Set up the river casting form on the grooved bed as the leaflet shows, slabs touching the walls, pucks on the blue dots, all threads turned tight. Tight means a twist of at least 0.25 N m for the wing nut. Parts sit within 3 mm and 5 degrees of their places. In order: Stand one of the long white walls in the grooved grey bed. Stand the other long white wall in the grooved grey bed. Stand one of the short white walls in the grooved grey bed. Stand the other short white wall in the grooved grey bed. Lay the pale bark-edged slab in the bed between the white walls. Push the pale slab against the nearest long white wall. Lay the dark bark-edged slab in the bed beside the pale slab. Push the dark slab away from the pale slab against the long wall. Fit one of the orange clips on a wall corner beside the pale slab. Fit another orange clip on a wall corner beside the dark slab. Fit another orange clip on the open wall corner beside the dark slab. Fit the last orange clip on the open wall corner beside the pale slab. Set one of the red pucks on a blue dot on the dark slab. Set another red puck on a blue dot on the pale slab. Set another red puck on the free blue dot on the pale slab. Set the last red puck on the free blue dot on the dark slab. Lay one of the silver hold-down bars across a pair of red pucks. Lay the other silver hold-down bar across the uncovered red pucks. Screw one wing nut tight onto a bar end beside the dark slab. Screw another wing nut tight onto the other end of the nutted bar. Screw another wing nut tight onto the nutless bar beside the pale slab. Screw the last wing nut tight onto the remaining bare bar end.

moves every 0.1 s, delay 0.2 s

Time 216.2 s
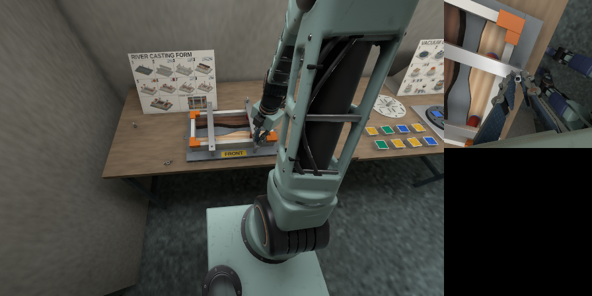C558 R538647352500600501549501413014e525506301 E495558

R499502500500558500500
R500502500500560500500
R500502500500558500500
R500502500500558500500
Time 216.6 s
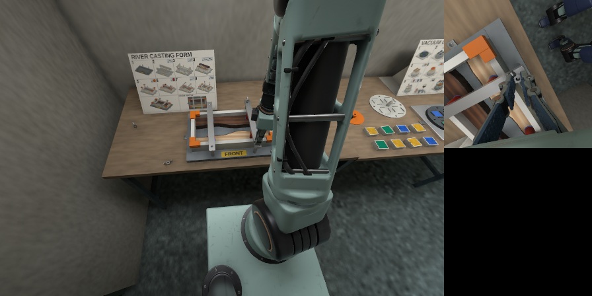C558 R538647352500600501474500403014e521507301 E495558

R500502500500559500500
R500502500500559500500
R500502500500559500500
R500502500500557500500
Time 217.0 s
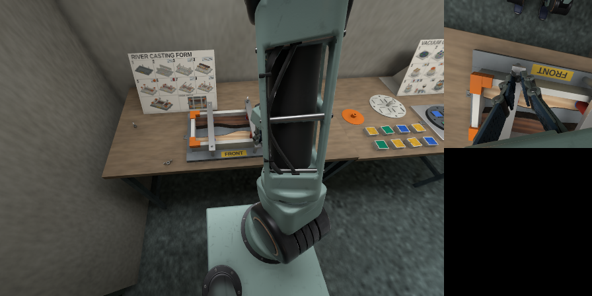C558 R538647352500600501406500466014e512509303 E495558

R500502500500549500500
R500502500500538500500e474512505
R500502500500522500500
R500501500500508499500
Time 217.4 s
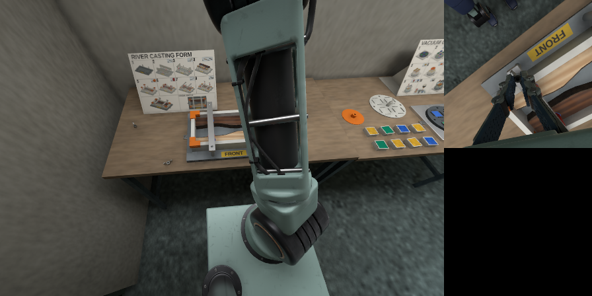C558 R538647352499600501409499541014e502513304 E495558

hold
hold
R500502500500501500540
hold
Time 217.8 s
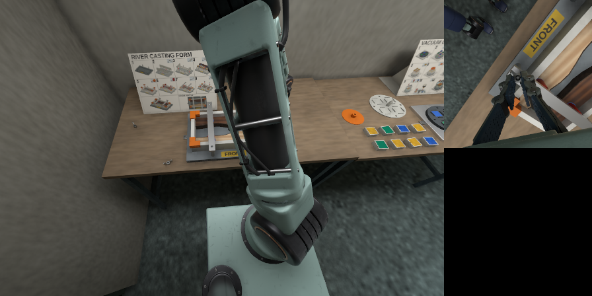C558 R538647352500600501415499552014e500513304 E495558

hold
hold
R500499500
hold
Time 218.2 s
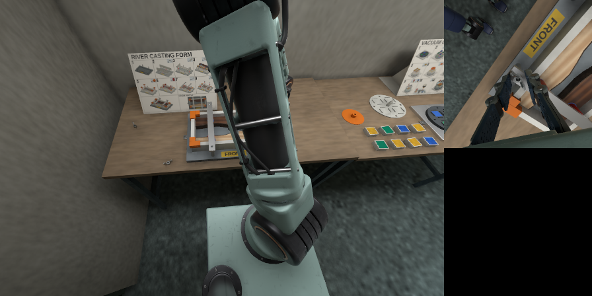C558 R538647352500600501415499553037e500514304 E495558

R500500500500497500500e497501501
R500500500500485500500e495503502
R500500500500470500500
R500500500500456500500
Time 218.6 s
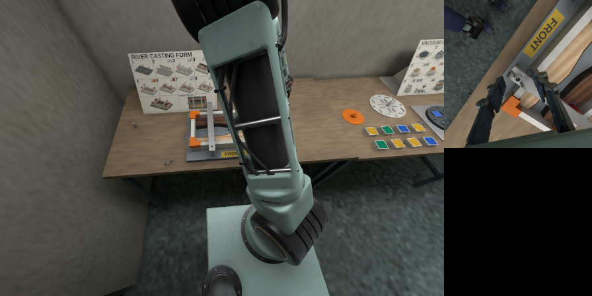C558 R538647352500600501413499549054e499514304 E495558

R501500500500447500500
R500500500500443500500
R500499501500442500500
R500499500500441500500
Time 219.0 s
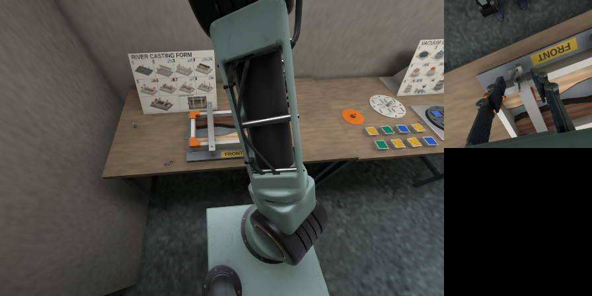C558 R538648352500600501402500482054e507511303 E495558

R500500500500441500500
R500500500500441500500
R500499500500442500500
R500500500500442500500
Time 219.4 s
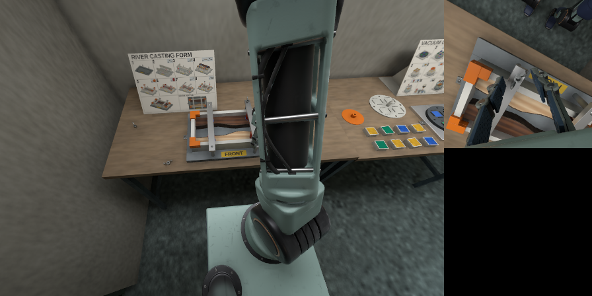C558 R538647352500600501452501412054e516508302 E495558

R500500500500442500500
R500500500499442500500
R500500500499442500500
R500500500500442500500
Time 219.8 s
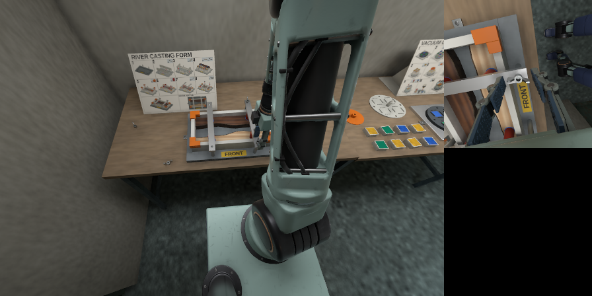C558 R538647352500600501538501407054e523507302 E495558

R500500500500442500500
R500500499500441500500
R500500500500442500500
R500500500499442500500
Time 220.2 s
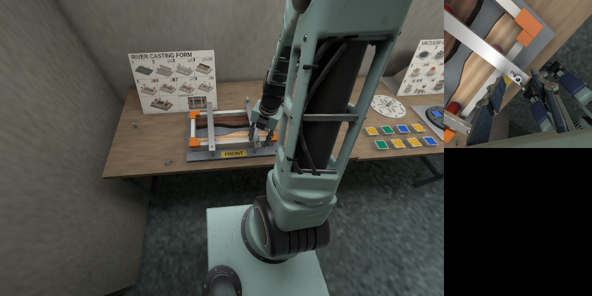C558 R538647352501600501596500471054e529506301 E495558

R500500500499442500500
R500500500500442500500
R500500500500441500500
R500500500500441500500
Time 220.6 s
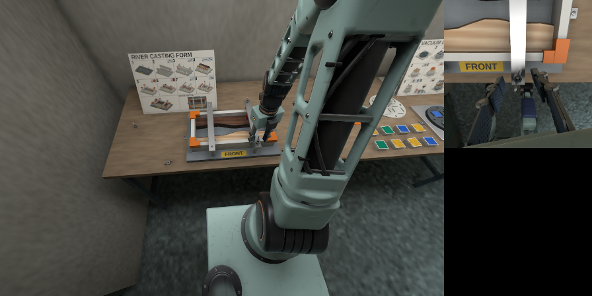C558 R538647352501600500584499554054e535506300 E495558

R500500500500442500500
R500500500499442500500
R500500500499441500500
R500500500500441500500
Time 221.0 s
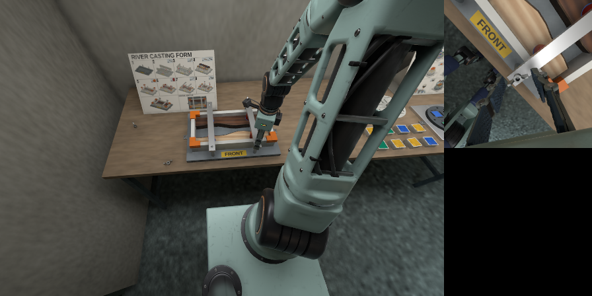C558 R538647352501600501521499598054e539506300 E495558

R500500499500444500500
R500500500500451500500
R500500501500462500500
R500500500500479500500
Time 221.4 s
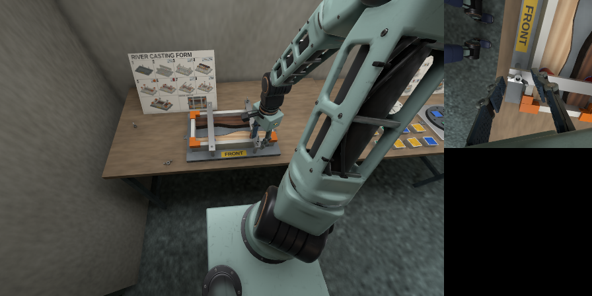C558 R538647352501600501432500573054e546507300 E495558

hold
R500501500500499501500
hold
hold
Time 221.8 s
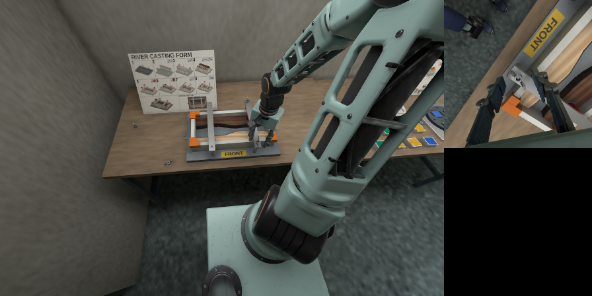C558 R538647352501600501415500553054e547507299 E495558

R500499500500500500460
R500500500500500500460
R500500500500501500460
R500500500500501500460
